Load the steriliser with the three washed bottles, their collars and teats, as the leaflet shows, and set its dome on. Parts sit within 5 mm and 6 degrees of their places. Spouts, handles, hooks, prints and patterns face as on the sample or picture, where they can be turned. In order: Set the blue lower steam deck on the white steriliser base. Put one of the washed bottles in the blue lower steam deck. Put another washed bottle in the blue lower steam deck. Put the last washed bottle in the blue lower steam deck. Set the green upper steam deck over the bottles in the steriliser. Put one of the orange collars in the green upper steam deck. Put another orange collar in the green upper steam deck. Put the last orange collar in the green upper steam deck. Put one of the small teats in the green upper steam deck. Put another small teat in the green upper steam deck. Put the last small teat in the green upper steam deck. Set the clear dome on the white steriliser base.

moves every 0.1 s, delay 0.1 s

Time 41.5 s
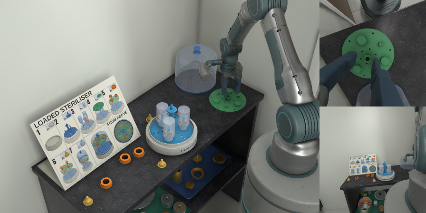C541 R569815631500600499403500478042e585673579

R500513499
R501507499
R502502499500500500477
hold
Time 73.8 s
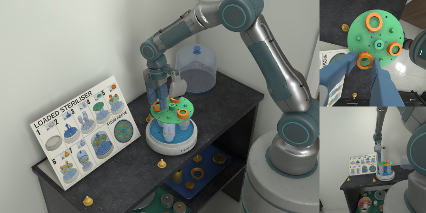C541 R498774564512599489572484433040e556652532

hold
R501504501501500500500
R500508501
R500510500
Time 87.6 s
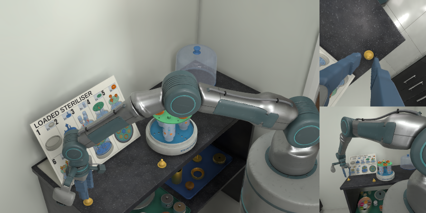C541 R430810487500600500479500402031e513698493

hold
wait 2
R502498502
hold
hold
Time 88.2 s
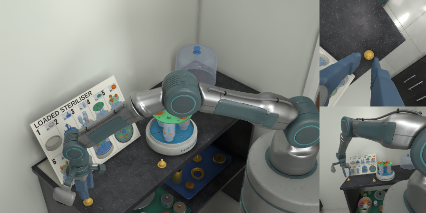C541 R430810487500600500479500402031e513698494

R502499500
hold
R502499500
R502504499
R502509499
R502516499499500500500
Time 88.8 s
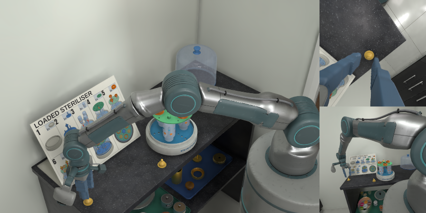C541 R430812487500600500479500402031e512699493

R501519499
R501516500
R501510500
R502504501
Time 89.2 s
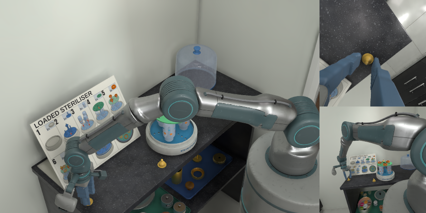C541 R430820487501600499479500402031e511704493

R503502502500500501483
hold
R501498502
hold
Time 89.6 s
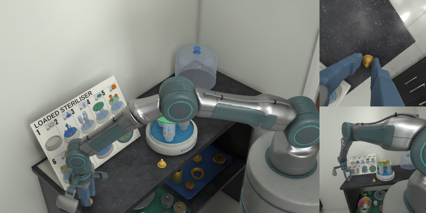C541 R430821487500600499479499402017e511704494

hold
hold
R502498500500500500497
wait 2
R504491503
R509482507
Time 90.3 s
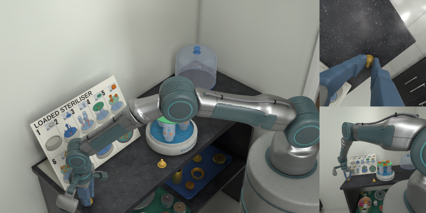C541 R430821488500600499479499402017e511704494

R518472515
R527467523
R533465529500501499500
R536467531
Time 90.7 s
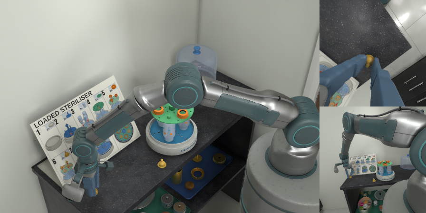C541 R437811494499600499479499402017e516690497

R536470532
R537471532
R538472533
R538472534
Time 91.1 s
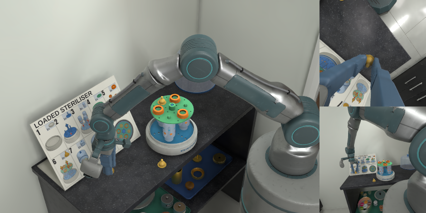C541 R452798507499600499478499402017e526673504

R538473534
R538473534
R539474534
R539474534501500499500
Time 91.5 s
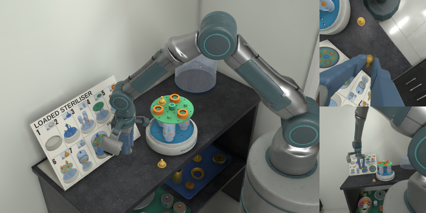C541 R469786523499600499478499402017e543656513

R539475535
R539476535
R539478536
R540481536
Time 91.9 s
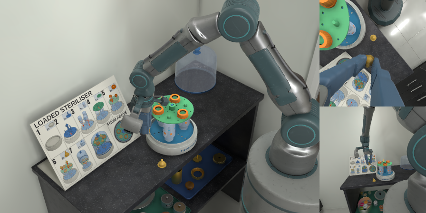C541 R486776538499600499478499402017e557647518

R540486536
R537492533501501499500
R527502524
R516510514501500499497
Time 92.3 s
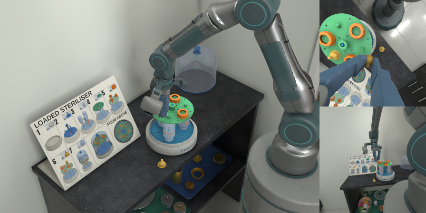C541 R501771552499600499477499403017e566643522

R506509506501500499497
R502503502500500499497
R501500500
hold
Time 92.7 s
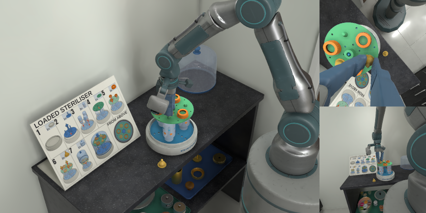C541 R504774555501600500478500403017e565644523

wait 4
R501499499
hold
R501499499
hold
hold
R500504500
R500510500501499501500
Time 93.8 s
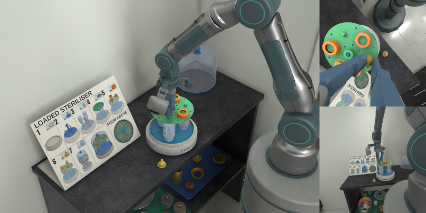C541 R504775555501600500478500403017e565644523

R500512500501499501497
R501510500500500500497
R501507500500500500497
R501504500
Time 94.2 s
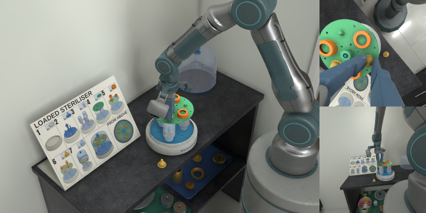C541 R503779555500600500478500402017e562646524

hold
hold
hold
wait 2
R501499500500500500510
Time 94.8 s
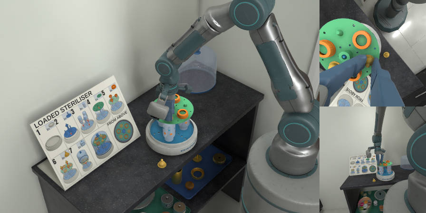C541 R503781555500600500478500402017e562646525

hold
hold
hold
R501494498500501500500
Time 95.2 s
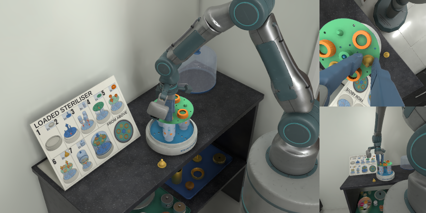C541 R503781555500600500478500402027e562646525

R500486496500502500500
R499480492500506500500
R497479489500512500500
R495482487500516500503
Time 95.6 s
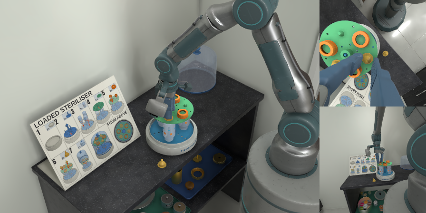C541 R503775552500600500472500404027e565644521

R494489486499518500500
R494494486499518500505
R494498486500519500500
R494500485500519501500
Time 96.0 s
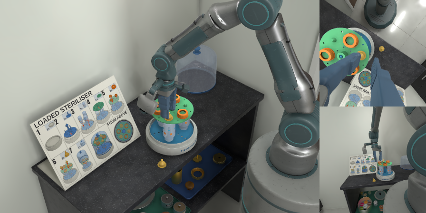C541 R500771547501600500447500415032e565643518

R494503485500518501500
R495506486499518500500
R494510486499518500500
R494518486500518501500
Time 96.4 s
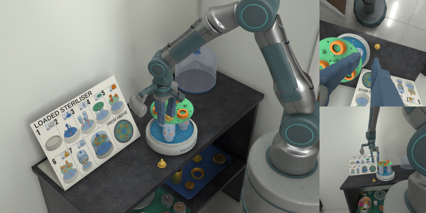C541 R497773541501600500428500430032e563644517

R495527485500518501500
R495536487500516500500
R496546490500513500500
R497551493500510501500
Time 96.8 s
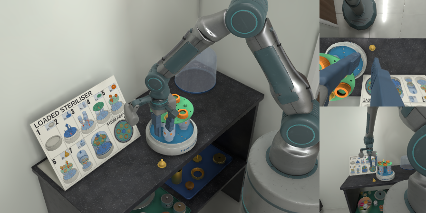C541 R494787535501600500411501454032e551651517

R499550495499506501500
R501542497499503501500
R501530499
R502517500
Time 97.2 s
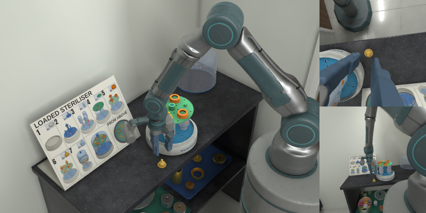C541 R493807533501600499408500462032e539661520

R501507500
hold
hold
hold
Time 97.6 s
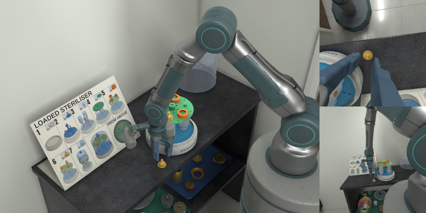C541 R493811533500600499408500461032e538662521

hold
R502504501501500500500
R503510501
R502516500
R502519500
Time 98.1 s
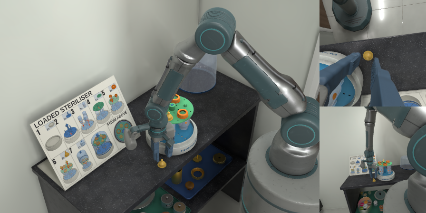C541 R494814533500600500408500461032e535665521

R501516500
R501511500
R502505501
R503502501500500500482
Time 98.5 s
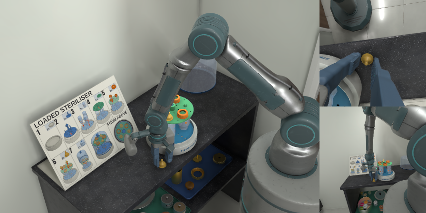C541 R494821533501600500408501461032e532669522

R503499501
hold
hold
hold
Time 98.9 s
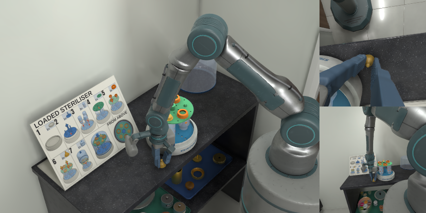C541 R494821533501600500408501461018e532669523

R501499500500500500496
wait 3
R502491501
R502481501
R502468501
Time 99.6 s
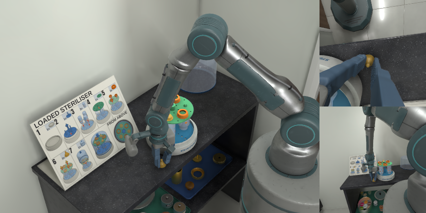C541 R494819533501600500408501461018e534666522

R503458501
R504451503
R505449506500501500500
R507449509
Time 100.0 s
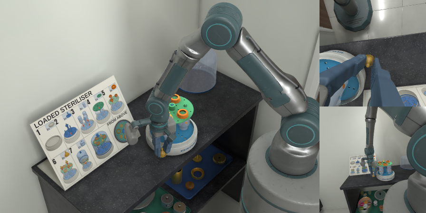C541 R495801534500600500408500461018e547654519

R508449511
R510451515500501499500
R512454520
R516459526500502500500
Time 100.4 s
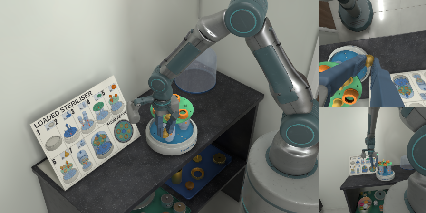C541 R498782539500600500407500463018e559646518

R519464531
R522472537501502500500
R524480541501503499500
R525490543501503499500
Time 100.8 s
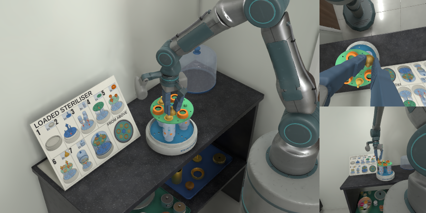C541 R506766554500600500406500465018e573640520

R525498543501503500500
R522510538
R518521530501502500500
R510523517
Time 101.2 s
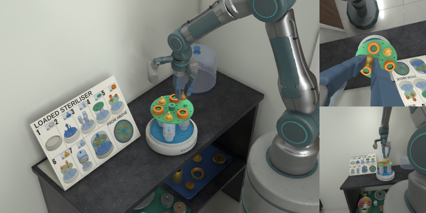C541 R515766570499600500405499469018e575641526

R504519506
R501511500
R501504499500500500500
hold
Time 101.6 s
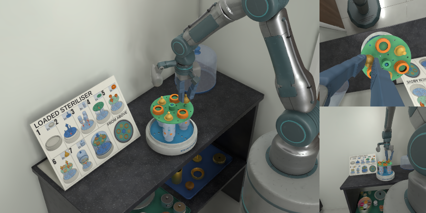C541 R518774575500600500405500470018e571643531

hold
hold
R500505499
R499511499
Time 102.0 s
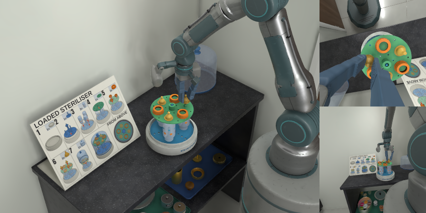C541 R518774575500600500405500470018e571644531

R499513499499501499500
R500511499
R501507499500500500500
R501503499
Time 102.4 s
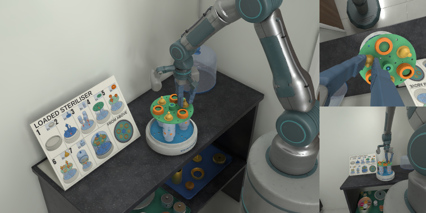C541 R517780575501600499404501471018e568646534

R501500499
hold
hold
hold
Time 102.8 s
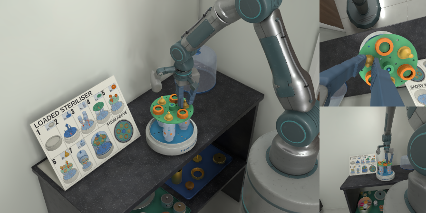C541 R517781575501600499404501470018e568646534

R501499499500500500510
R501499499500500500509
hold
hold
R500494500
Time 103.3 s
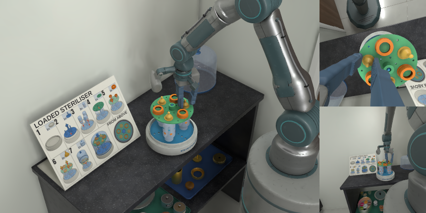C541 R517781574501600499404501470027e568646534

R499486502
R501476510500499500500
R505469522500498500500
R508469536500497500508
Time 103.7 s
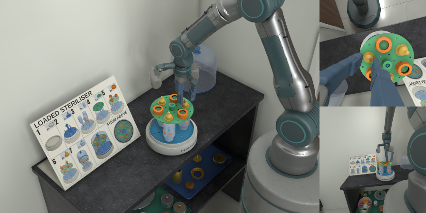C541 R517774578501600499405501469027e571644533

R510475546500496500500
R511482551500496500516
R511487553501496500500
R511491553501495500508
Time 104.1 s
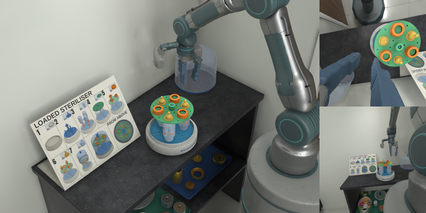C541 R521764598500600499407500464043e574646541

R511494553501495500500
R512497554501496500500
R512498554501496500500
R511499553501495500500
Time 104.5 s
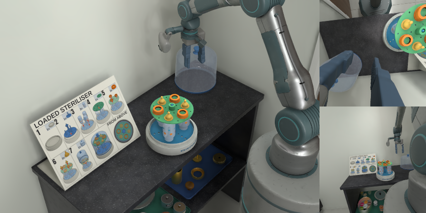C541 R525762619500600499409500458050e573652550

R511500553501495500500
R511501553501496500500
R511503553501496500500
R510506551501496500500
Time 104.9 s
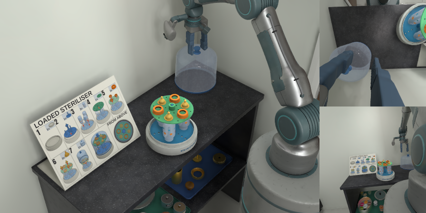C541 R530763645500600499413499451050e573667569

R510510548501496500500
R508513539501497500500
R505514524501498500500
R502511510
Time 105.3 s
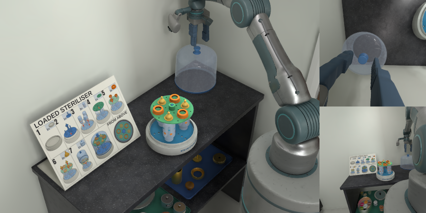C541 R534768665500600498415499447050e572682581

R500505502
R500501499
hold
hold
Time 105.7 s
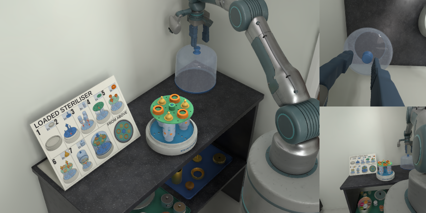C541 R534771666500600499416499446050e572684582

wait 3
R500498497
hold
R500498497
hold
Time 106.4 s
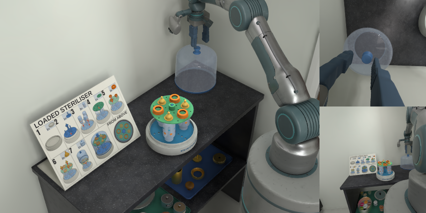C541 R534771666500600499416499446050e572683582

hold
R499503499501499500500
R498508500
R498514500500499499500
R499516500
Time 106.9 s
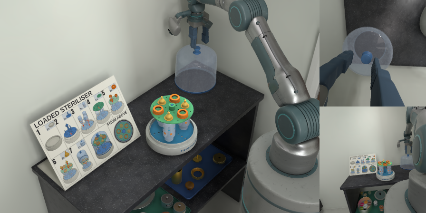C541 R533774667500600500416500446050e571685582

R500513499
R501508498
R502504498
R502502499500500501470
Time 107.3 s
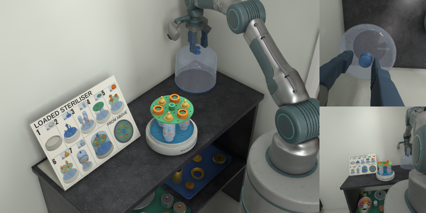C541 R533779667501600500416500445050e571687583

hold
R502498499500500500500
hold
hold
